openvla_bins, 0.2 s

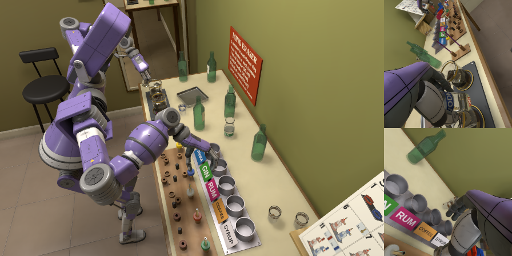R 33 142 945, 6 95 31, 100 -8 3, 64, tips 15 7 124, 21 87 125, 4 86 125, -13 87 121. L -262 -279 1471, 24 60 76, -57 -55 61, 34, tips 15 -21 124, 24 -70 125, 6 -70 125, -10 -43 56. Base. Camera 956, -4 -72 -69

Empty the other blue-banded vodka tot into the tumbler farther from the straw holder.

128 128 128 128 128 128 172 128 128 128 128 128 128 128 128 128 128 128 128 128 129 129 123 122 134 52 128 128 128 128 128 128 128 128 128 128 128 128 128 128 128
